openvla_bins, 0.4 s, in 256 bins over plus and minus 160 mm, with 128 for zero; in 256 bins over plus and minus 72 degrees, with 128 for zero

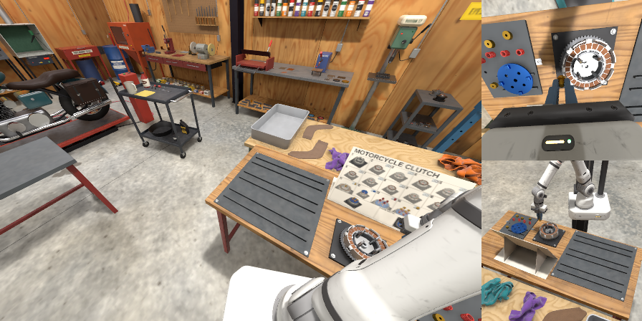R 562 287 548, 1 74 67, -85 -35 40, 11. Base. Camera 1584, 0 -74 -68

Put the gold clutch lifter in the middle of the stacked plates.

85 111 148 128 128 128 0 128 128 128
